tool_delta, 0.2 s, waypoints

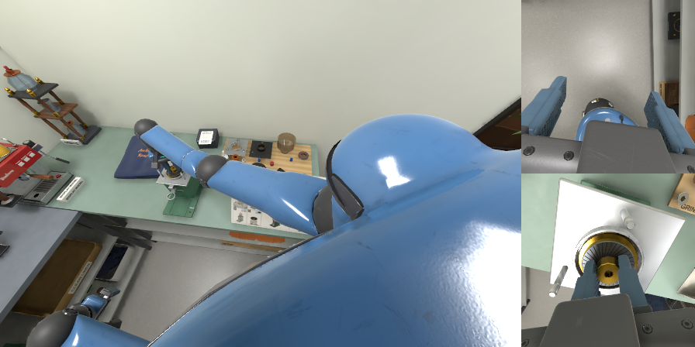R -395 632 471, 0 100 0, 94 0 34, 25. L -517 716 -38, -32 94 12, 37 1 93, 94. Base. Head -38 55. Camera 1636, 0 82 57, 100 0 0

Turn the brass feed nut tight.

R500501500500500551492 L500500500 B500500500
